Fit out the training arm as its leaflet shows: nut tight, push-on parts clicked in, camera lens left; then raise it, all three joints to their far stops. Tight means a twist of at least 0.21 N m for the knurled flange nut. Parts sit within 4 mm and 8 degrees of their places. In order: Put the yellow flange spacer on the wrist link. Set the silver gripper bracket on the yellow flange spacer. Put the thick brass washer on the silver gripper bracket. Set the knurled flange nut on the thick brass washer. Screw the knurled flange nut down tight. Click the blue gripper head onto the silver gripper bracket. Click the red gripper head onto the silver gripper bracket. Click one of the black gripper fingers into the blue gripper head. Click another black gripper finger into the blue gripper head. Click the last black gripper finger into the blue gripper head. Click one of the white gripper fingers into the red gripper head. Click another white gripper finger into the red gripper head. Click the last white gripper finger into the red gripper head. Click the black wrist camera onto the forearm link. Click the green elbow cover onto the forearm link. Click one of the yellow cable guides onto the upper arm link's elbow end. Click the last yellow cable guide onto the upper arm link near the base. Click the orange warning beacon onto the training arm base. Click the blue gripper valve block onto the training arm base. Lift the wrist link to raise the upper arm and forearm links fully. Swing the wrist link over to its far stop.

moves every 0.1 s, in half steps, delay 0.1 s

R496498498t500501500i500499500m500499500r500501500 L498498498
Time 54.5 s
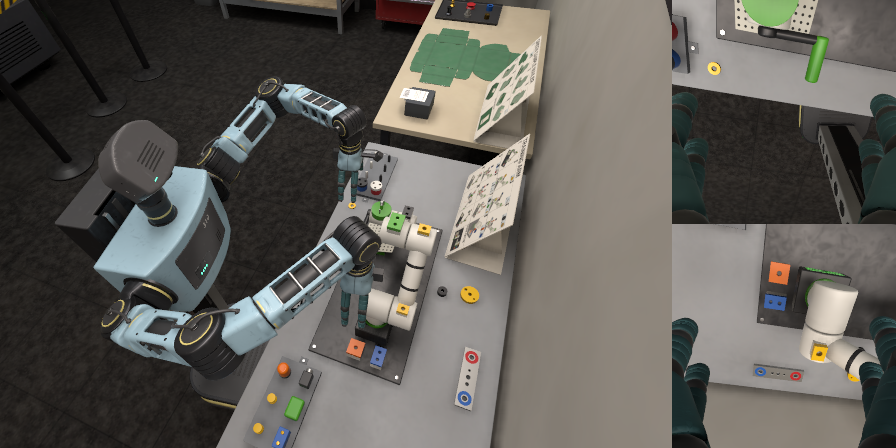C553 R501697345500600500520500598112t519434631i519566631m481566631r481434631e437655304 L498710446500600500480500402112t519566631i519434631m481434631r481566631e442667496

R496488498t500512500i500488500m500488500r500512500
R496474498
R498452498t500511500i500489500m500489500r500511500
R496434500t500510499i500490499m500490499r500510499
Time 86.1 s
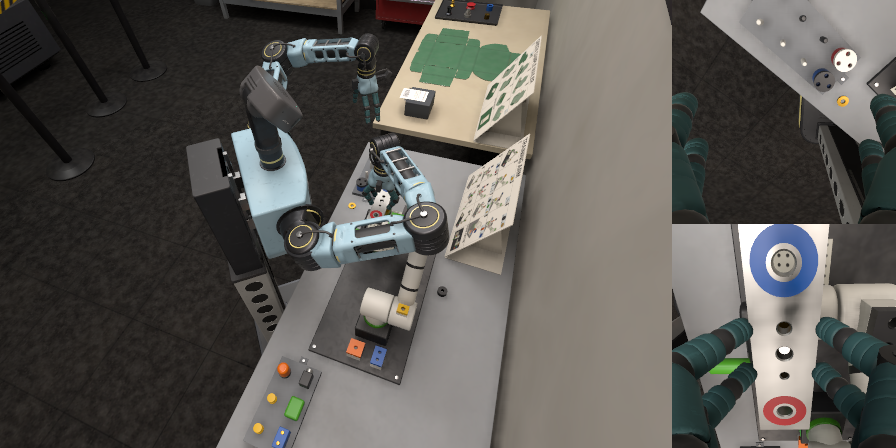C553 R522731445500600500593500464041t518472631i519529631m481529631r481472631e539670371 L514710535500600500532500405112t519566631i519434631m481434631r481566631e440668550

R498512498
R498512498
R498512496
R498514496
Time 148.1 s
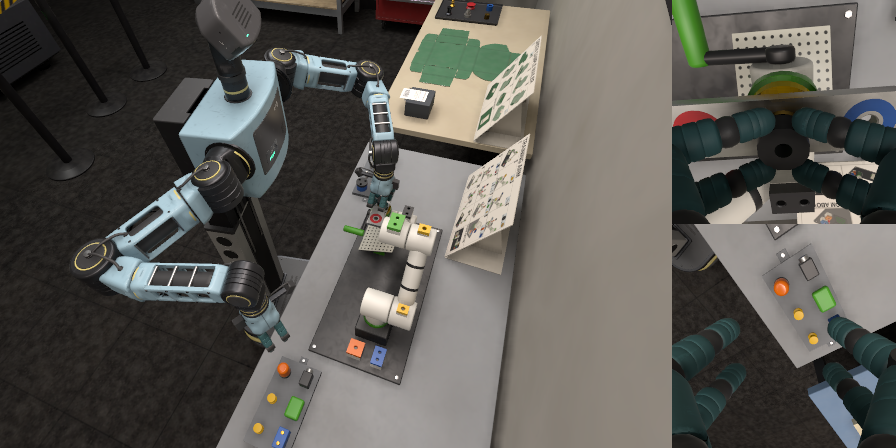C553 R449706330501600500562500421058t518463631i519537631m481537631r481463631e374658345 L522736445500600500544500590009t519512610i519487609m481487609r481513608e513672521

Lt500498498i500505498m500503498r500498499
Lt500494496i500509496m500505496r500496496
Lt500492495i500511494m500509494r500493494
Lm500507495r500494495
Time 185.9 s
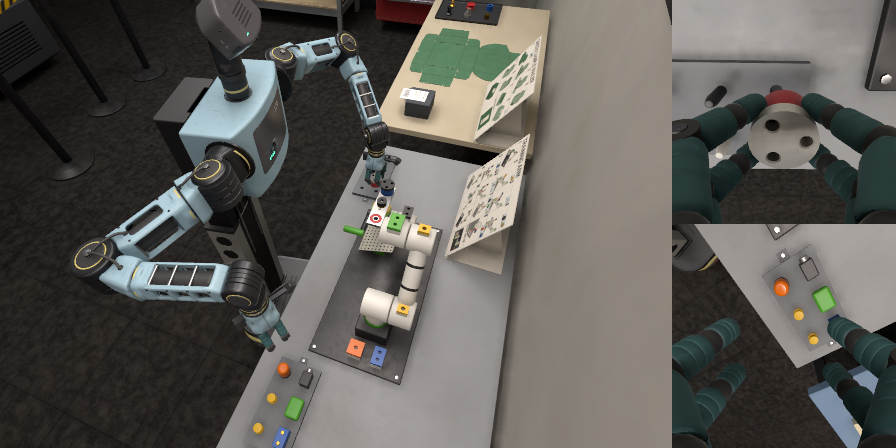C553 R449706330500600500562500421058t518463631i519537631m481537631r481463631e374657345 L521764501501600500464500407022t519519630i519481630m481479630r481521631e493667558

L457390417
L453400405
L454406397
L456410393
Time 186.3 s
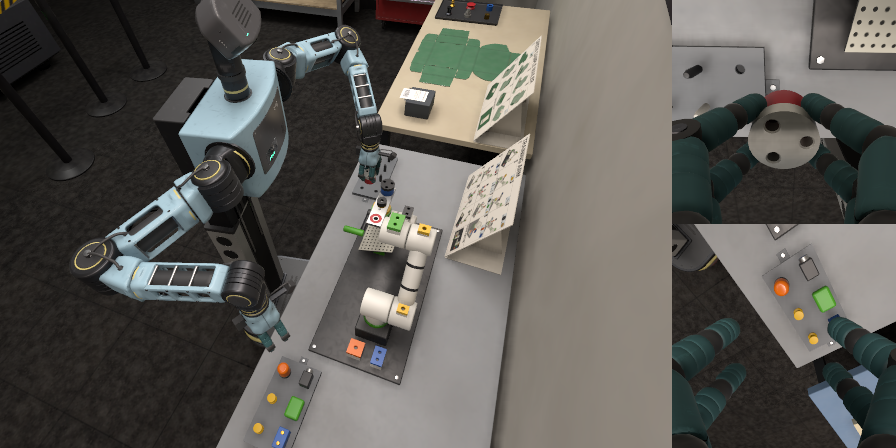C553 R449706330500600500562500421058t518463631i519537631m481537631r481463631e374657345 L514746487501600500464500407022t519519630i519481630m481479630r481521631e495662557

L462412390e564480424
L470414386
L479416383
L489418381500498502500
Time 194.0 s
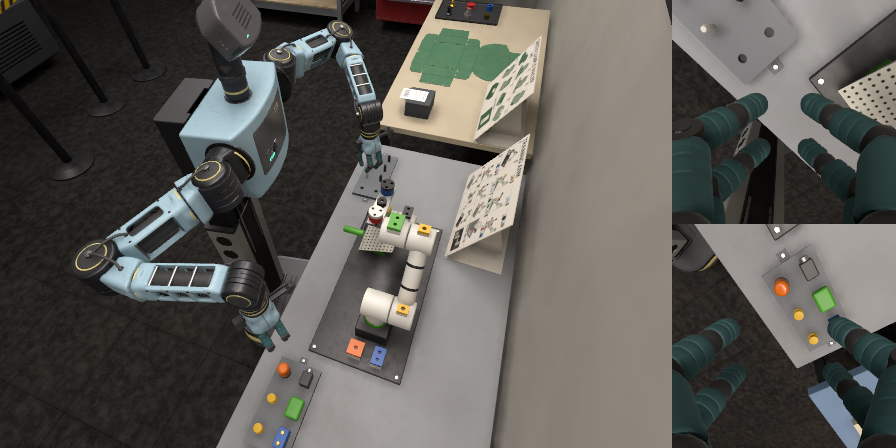C553 R449706330501600500562500421058t518463631i519537631m481537631r481463631e375658345 L515740495499600500549501413021t519519631i519481631m481482631r481518631e490660562

L539596590500454498500e479510511
L541590584500458498500
L540576574500466498500
L531554554500476498500
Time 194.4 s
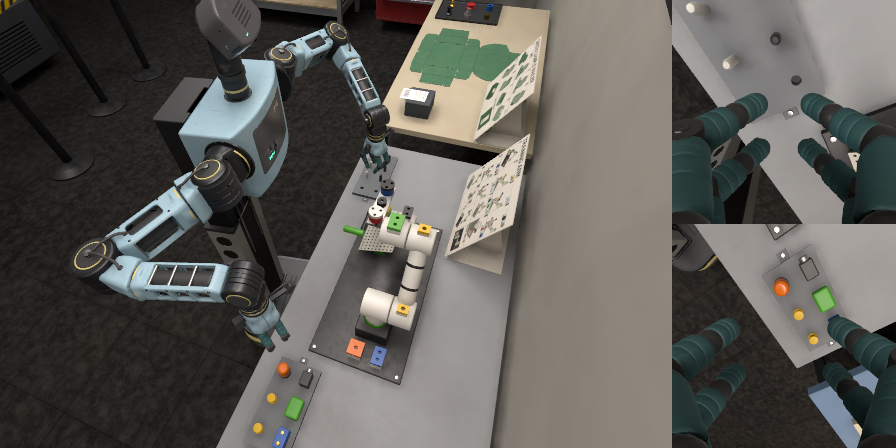C553 R449706330501600500562500421058t518463631i519537631m481537631r481463631e374657345 L521756509499600500570501429021t519519631i519481631m481482631r481519631e486661564

L518530531
hold
hold
hold
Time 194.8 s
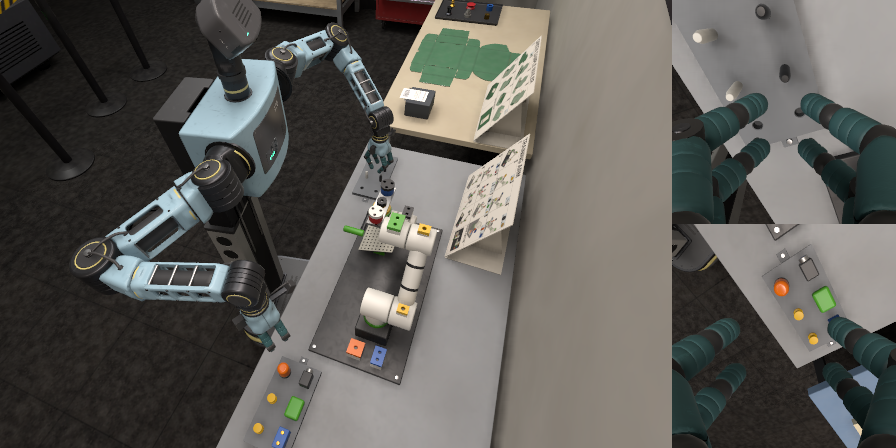C553 R449706330500600500562500421058t518463631i519537631m481537631r481463631e374657345 L525761515499600500576500435021t519519631i519481631m481482631r481519631e486663564

hold
hold
L498498498
hold
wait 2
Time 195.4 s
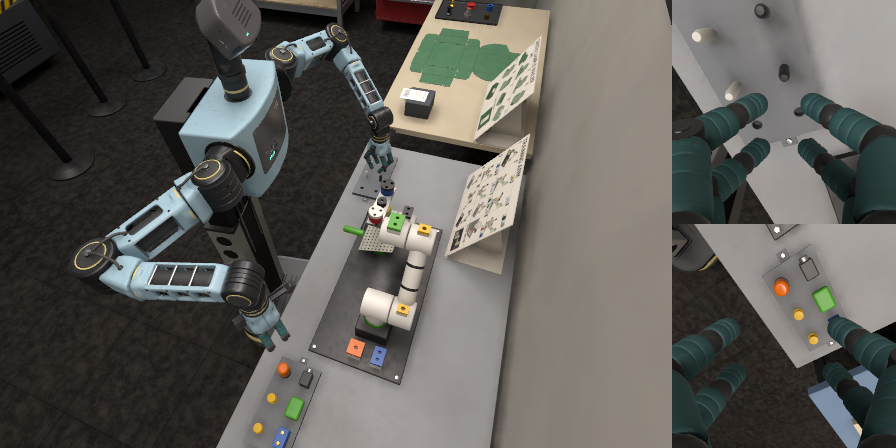C553 R449706330500600500562500421058t518463631i519537631m481537631r481463631e374657345 L525761514500600500576500434021t519519631i519481631m481482631r481519631e486663564

hold
L498528500
L498558502
L498582502
L498588502
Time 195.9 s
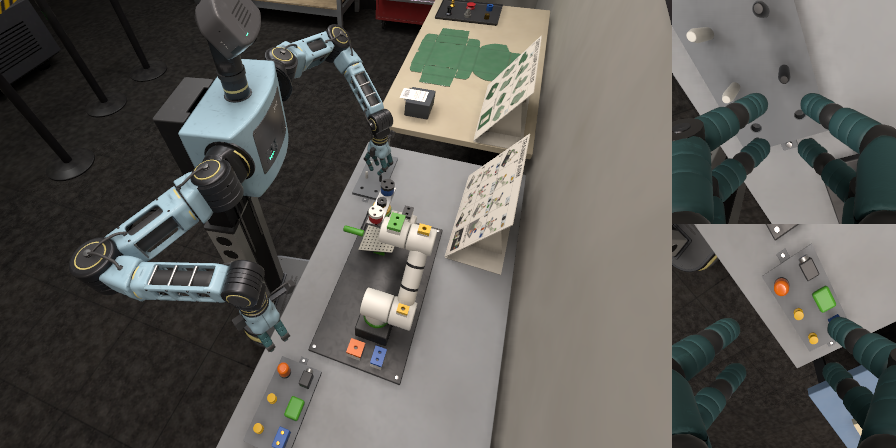C553 R449706330501600500562500421058t518463631i519537631m481537631r481463631e374657345 L525765514499600500576500434021t519519631i519481631m481482631r481519631e487665563

L498576500500500498500
L498556500
L498532500
hold
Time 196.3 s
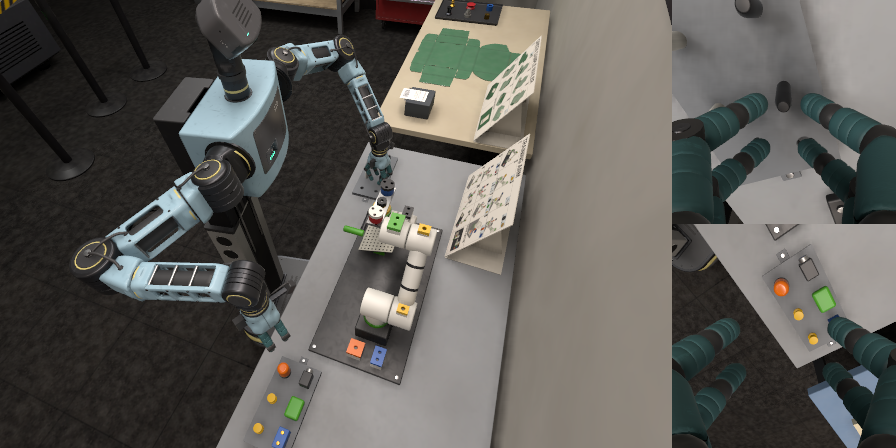C553 R450706330500600500562500421058t518463631i519537631m481537631r481463631e374657345 L525778514499600500576501434021t519519631i519481631m481482631r481519631e491671558

hold
Lt500495500i500505500m500505500r500495500
hold
Lt500495500i500505500r500495500
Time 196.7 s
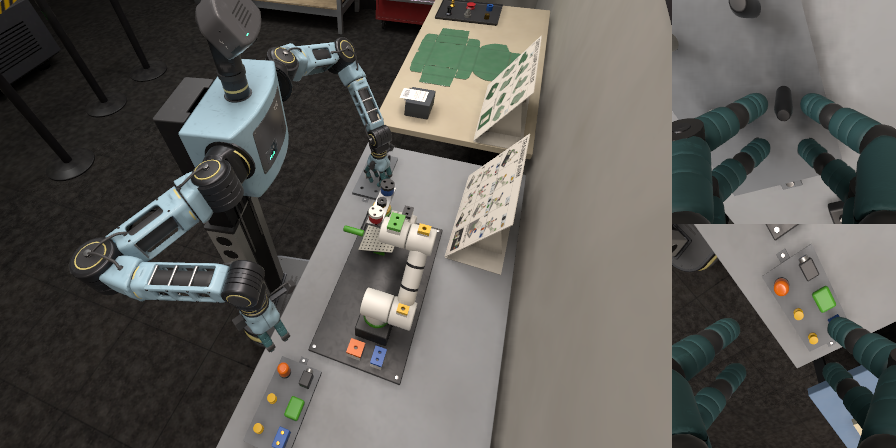C553 R449706330500600500562500421058t518463631i519537631m481537631r481463631e374657345 L525780514500600500576500434020t519518631i519482631m481482631r481518631e491672558

Lt500495500i500505500m500505500r500495500
Lt500495500i500505500m500505500r500495500
Lt500494500i500502500r500495500
Lt500500499i500500499m500505500r500495500
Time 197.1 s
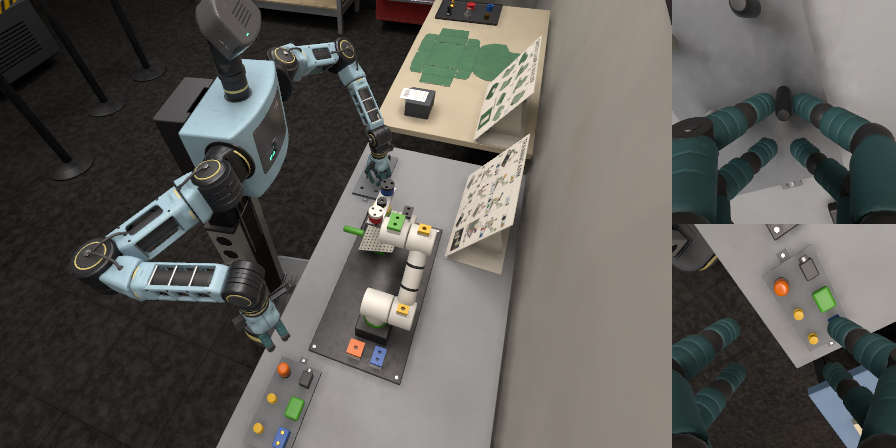C553 R449706330500600500562500421058t518463631i519537631m481537631r481463631e374657345 L525780514500600500576500434010t519512632i519487631m481488631r481512631e491672558

Li500500499m500505500r500495500
L498500502t500501499m500505500r500495500
Lt500496499i500504499m500502499r500498499
Lt500492498i500509497m500506496r500494496
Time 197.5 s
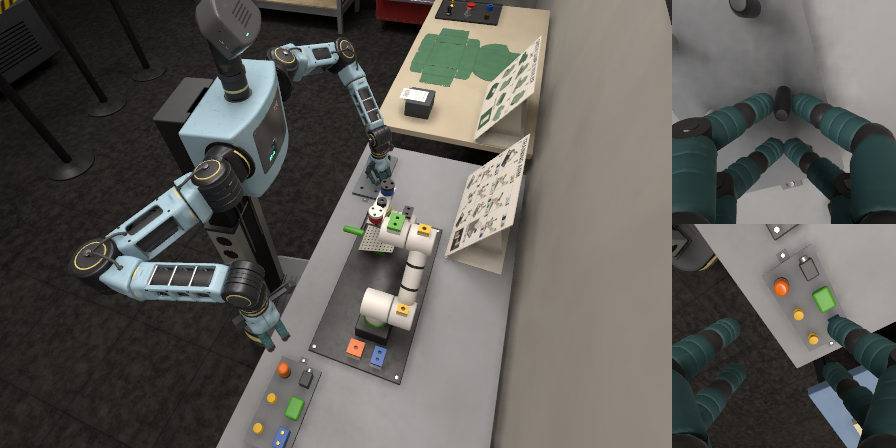C553 R449706330500600500562500421058t518463631i519537631m481537631r481463631e374657345 L525780514500600500576500434011t519513631i519486631m481493631r481507631e491672558

Lt500490497i500514495m500510494r500489494
Lt500491496i500514494m500511494r500489494
Li500514494
hold
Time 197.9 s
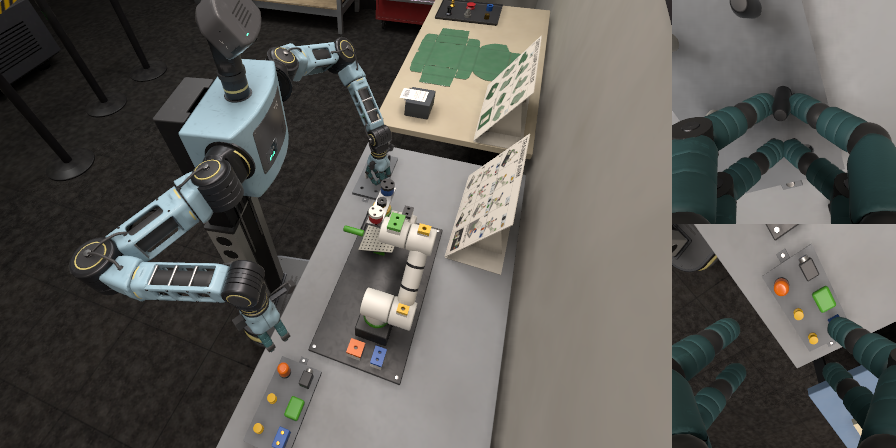C553 R449706330500600500562500421058t518463631i519537631m481537631r481463631e374657345 L525780514500600500576500434007t519510631i519487631m481494630r481506630e491672558

Lt500492497
hold
hold
L498484500
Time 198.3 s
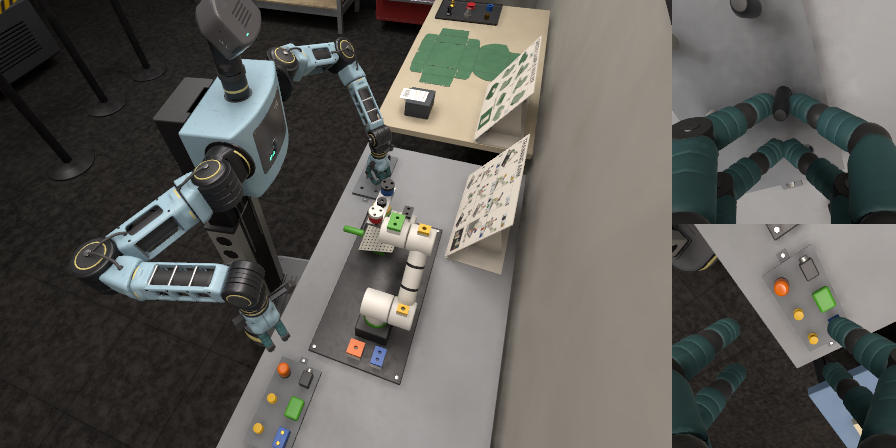C553 R449706330500600500562500421058t518463631i519537631m481537631r481463631e374657345 L525780514500600500576500434007t519510631i519487631m481494630r481506630e491672558

L498468500
L498450496
L499436490
L499416474e495466514
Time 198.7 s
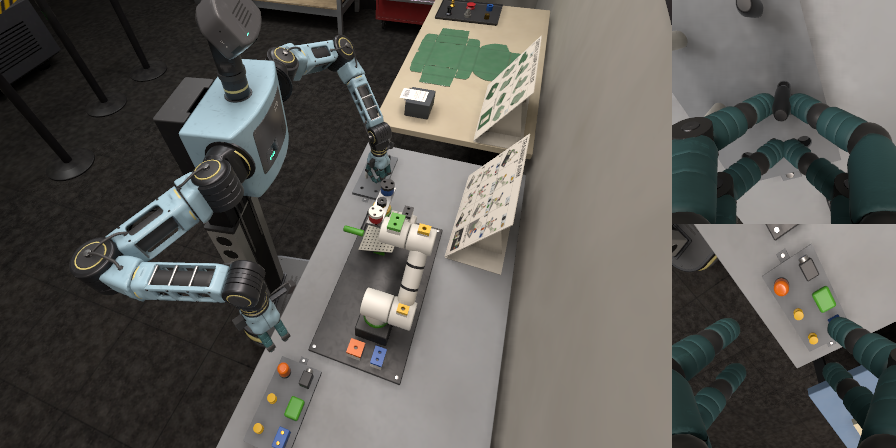C553 R449706330500600500562500421058t518463631i519537631m481537631r481463631e374657345 L525776514500600500576500435007t519510631i519487631m481494630r481506630e490670559

L500398458
L501386444
L500380436
L500380428
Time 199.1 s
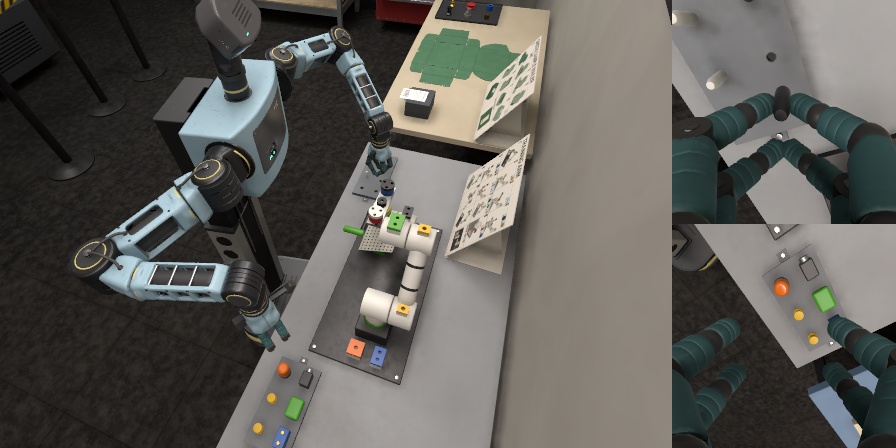C553 R449706330500600500562500421058t518463631i519537631m481537631r481463631e374657345 L525762509501600500576499435007t519510631i519487631m481494630r481506630e489664562

L498382424
L499386420
L499390414
L499392410e555470451
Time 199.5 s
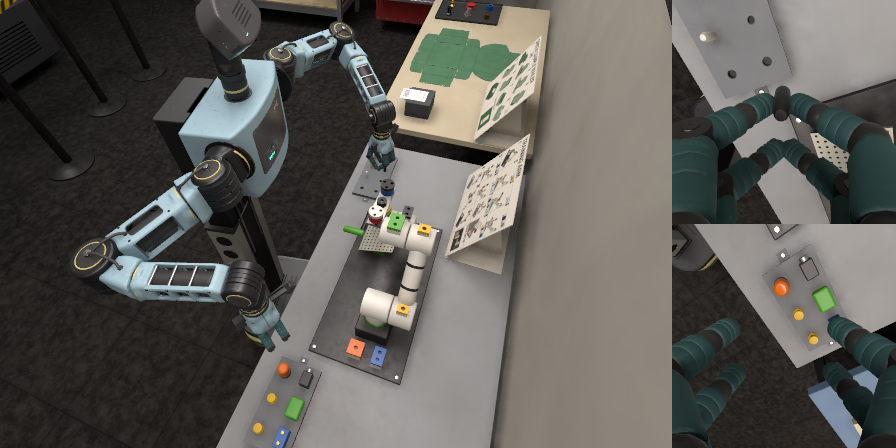C553 R449706330500600500562500421058t518463631i519537631m481537631r481463631e374657345 L525740496501600500576499435007t519510631i519487631m481494630r481506630e492660560

L499396404e559468443
L502400400
L500406396
L502414392
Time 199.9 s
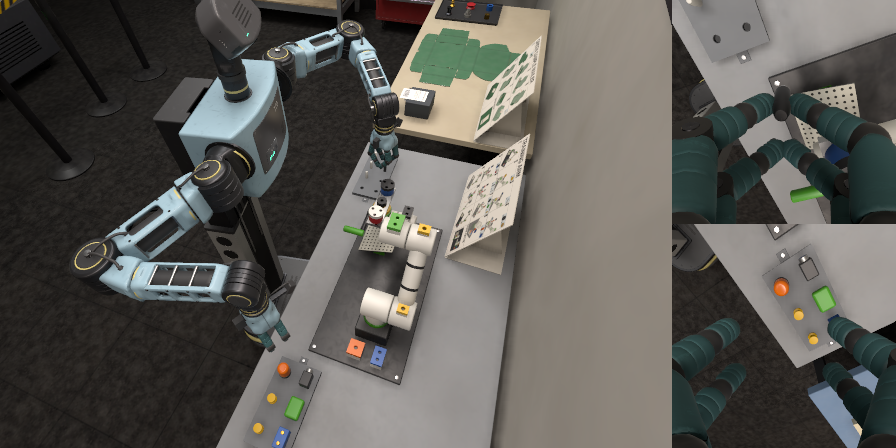C553 R449706330500600500562500421058t518463631i519537631m481537631r481463631e374657345 L525725482501600500576500435007t519510631i519487631m481494630r481506630e501655551

L502422390
L504436400
L503452418
L501470450
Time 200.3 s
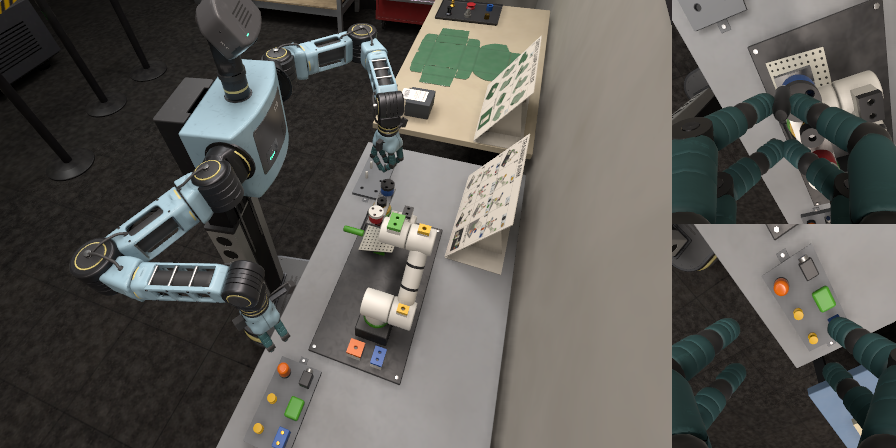C553 R449706330500600500562500421058t518463631i519537631m481537631r481463631e374657345 L526709462500600501575500434007t519510631i519487631m481494630r481506630e511651536

L499486476
hold
hold
hold
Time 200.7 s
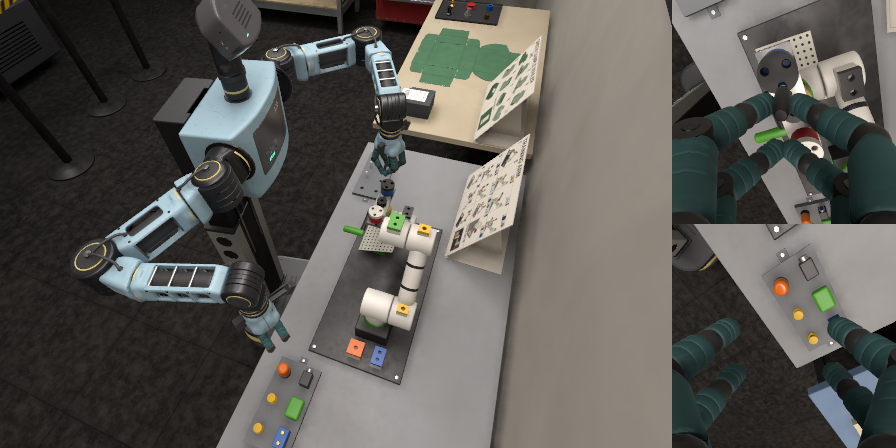C553 R449706330500600500562500421058t518463631i519537631m481537631r481463631e374657345 L526706455500600501575500434007t519510631i519487631m481494630r481506630e513650530

hold
hold
hold
L498500506
hold
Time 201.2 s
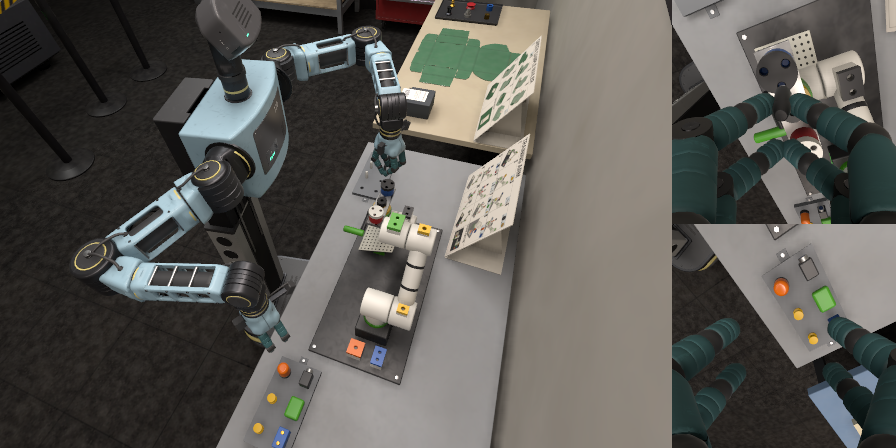C553 R449706330500600500562500421058t518463631i519537631m481537631r481463631e374657345 L527706455500600500575500434007t519510631i519487631m481494630r481506630e513650530

hold
hold
L500498502
hold
hold
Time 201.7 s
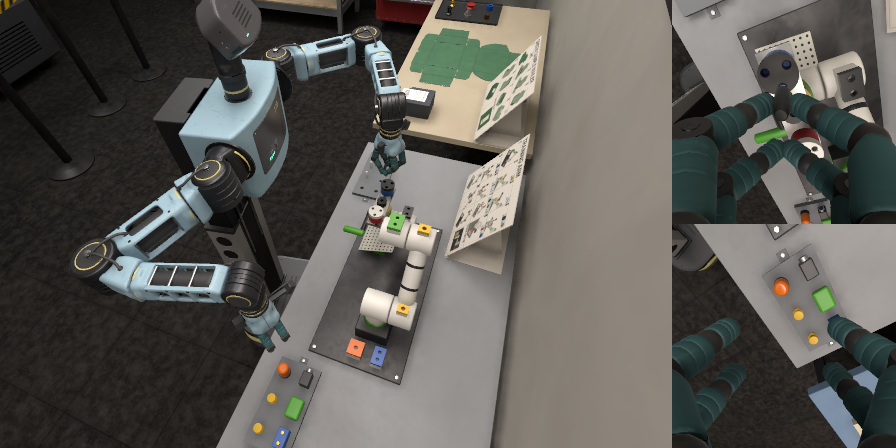C553 R449706330500600500562500421058t518463631i519537631m481537631r481463631e374657345 L527706455500600500575500434007t519510631i519487631m481494630r481506630e513650531

L504518504502500502500
L510538507504500502500
L512554507504500504500
L508558506504500502500
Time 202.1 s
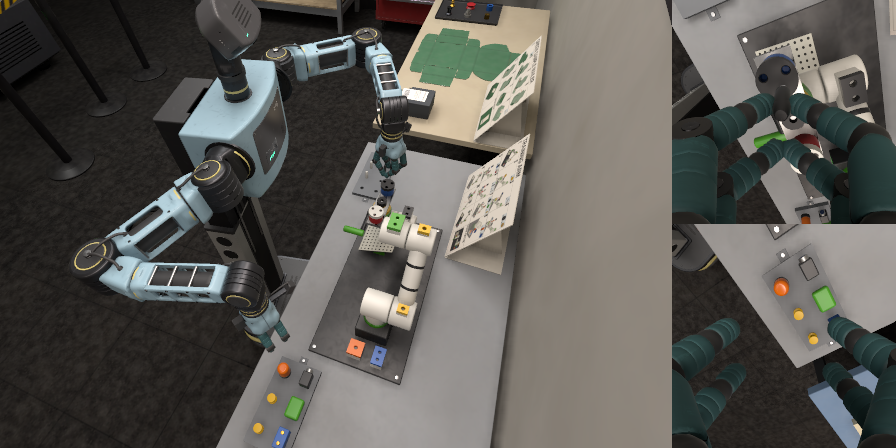C553 R449706330501600500562500421058t518463631i519537631m481537631r481463631e374657345 L528709456499600502576502434007t519510631i519487631m481494630r481506630e513651530

L504550504502500502500
L500538504
L498522502
hold
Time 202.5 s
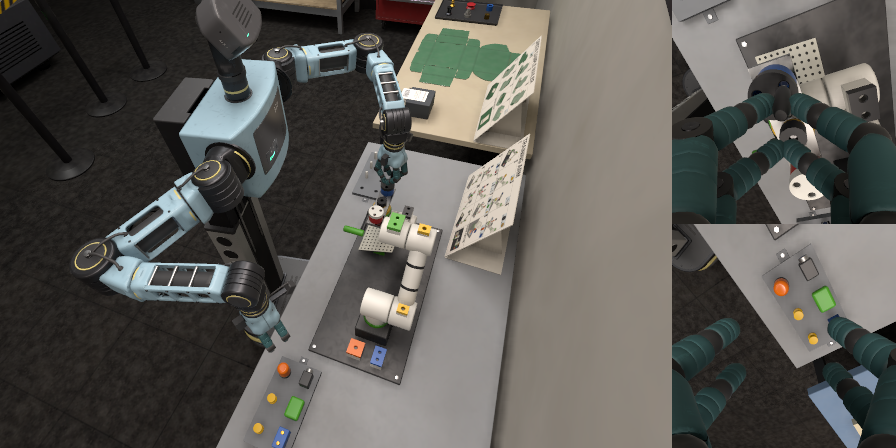C553 R449706330500600500562500421058t518463631i519537631m481537631r481463631e374657345 L529718456497600503576504435007t519510631i519487631m481494630r481506630e513655529

hold
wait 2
L498500504t500486494i500523489m500518490r500481490
Lt500478488i500533479m500529480r500471480
L498504504t500477486i500536476m500531477r500469477
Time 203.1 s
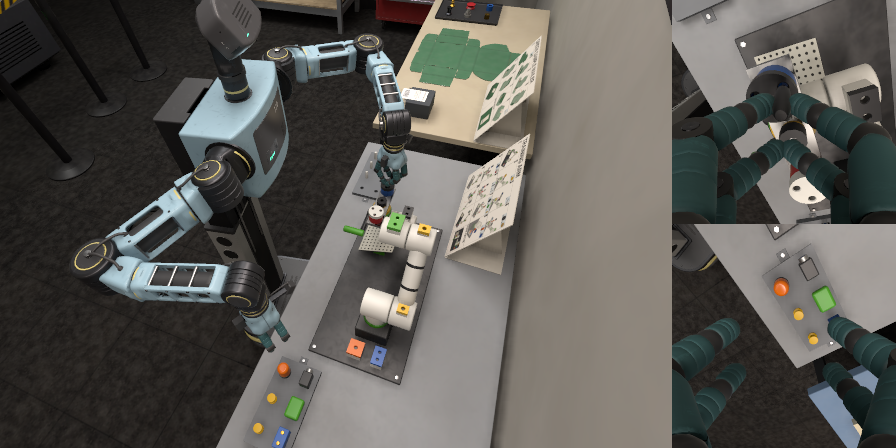C553 R449706330500600500562500421058t518463631i519537631m481537631r481463631e374657345 L529718456498600503575504435007t519510631i519487631m481494630r481506630e513655529

L498508502
L498510502
L498512502t500478487
L498512502
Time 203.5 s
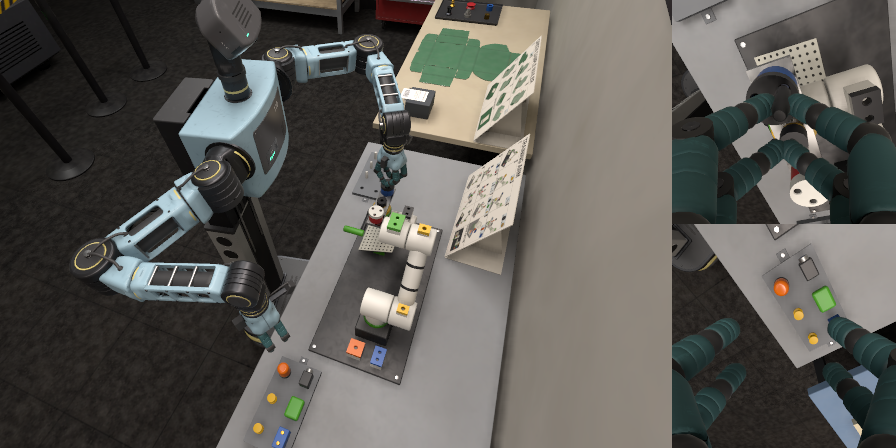C553 R449706330500600500562500421058t518463631i519537631m481537631r481463631e374657345 L529720456497600503575504435005t519509630i519487631m481495629r481505630e513656529

L498512502
L498512502
L498512504
L498514504
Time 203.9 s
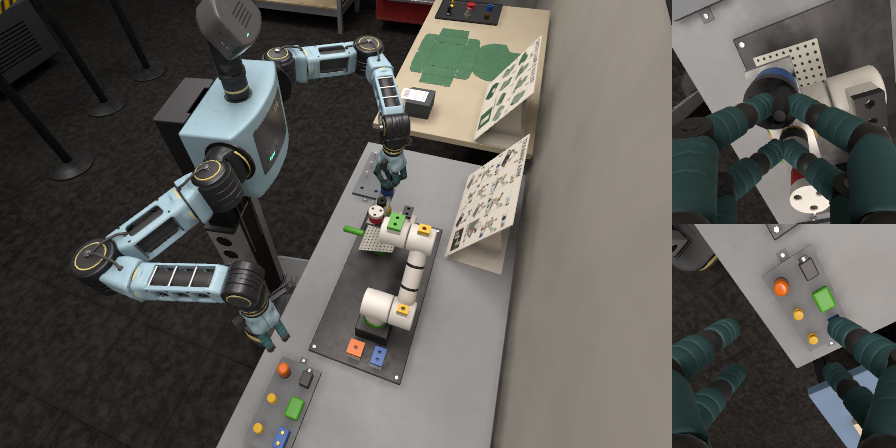C553 R449706330500600500562500421058t518463631i519537631m481537631r481463631e374657345 L528722456498600503575504434005t519509630i519487631m481495629r481505630e513657529

L500518504
L500520504
hold
hold
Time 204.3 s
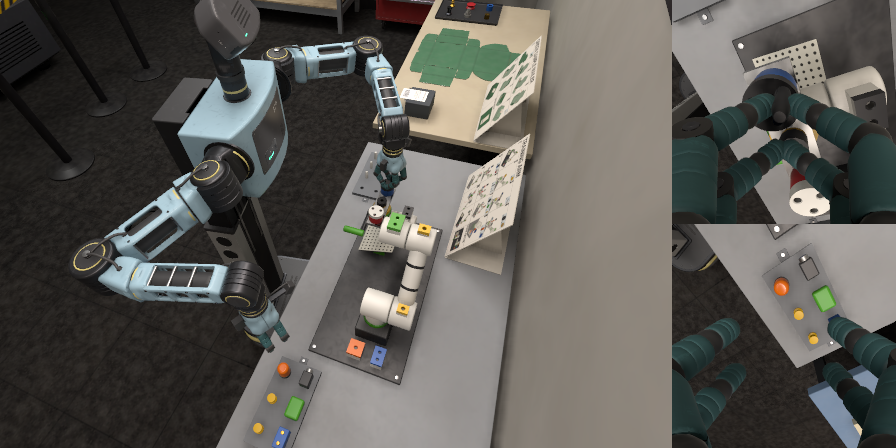C553 R449706330501600500562500421058t518463631i519537631m481537631r481463631e374657345 L528722456498600503575503434005t519509630i519488630m481495629r481505630e513657528

hold
L500510504t500488495i500519491m500517491r500483491
L500504504t500500501i500501500m500499500r500499500
Lt500502500i500498500m500498500r500502500
L498504504t500504500i500496500m500496500r500504500
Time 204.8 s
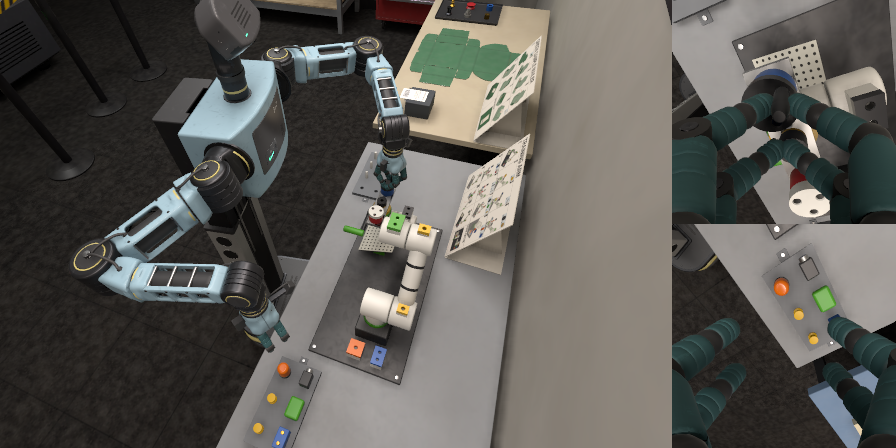C553 R449706330501600500562500421058t518463631i519537631m481537631r481463631e374657345 L529722456498600503575503434008t519510630i519486631m481493630r481506630e513657528

Lt500507500i500494500m500491500r500510500
Lt500509501i500493500m500491501r500510501
Lt499506501i500497500m500492501r500509501
Li500501500m500495501
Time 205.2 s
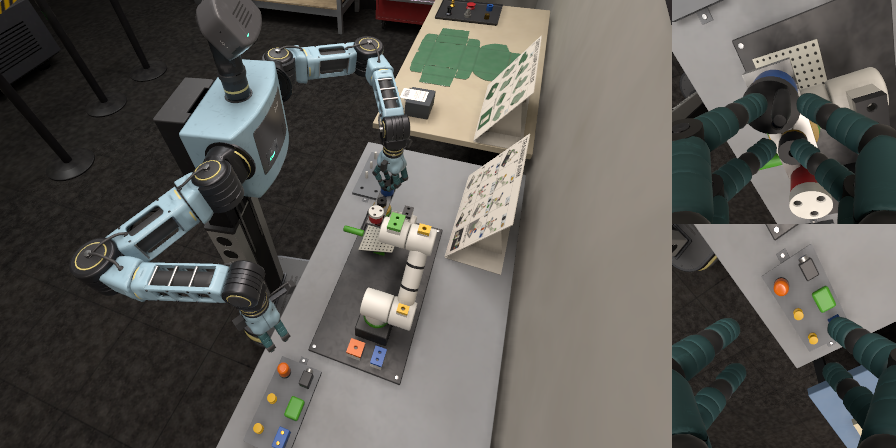C553 R449706330500600500562500421058t518463631i519537631m481537631r481463631e374657345 L529723456498600503575504435021t519517630i519480631m481486631r481514631e513657529

L498490502i500502500
L500476504
L500460504r500501500
L498446504m500499500
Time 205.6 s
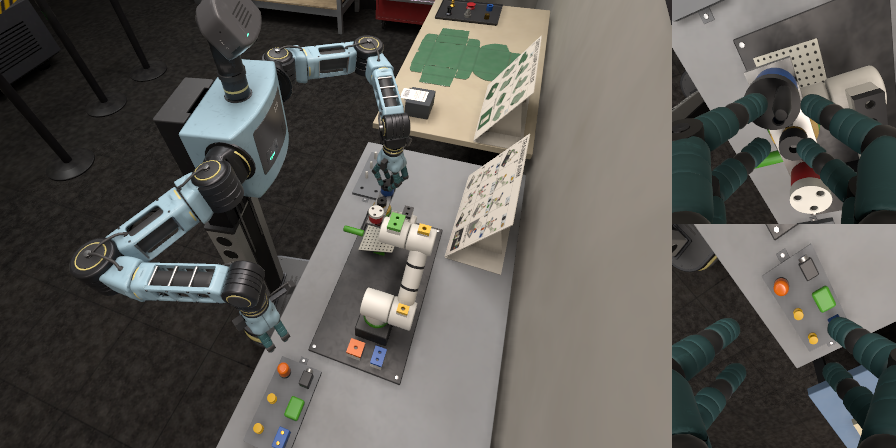C553 R449706330500600500562500421058t518463631i519537631m481537631r481463631e374657345 L529721456497600503576504435022t518519631i519481631m481482631r481518631e513657529

L495440512
L492444530
L489456557e481476551
L485474589500500500500e461482582
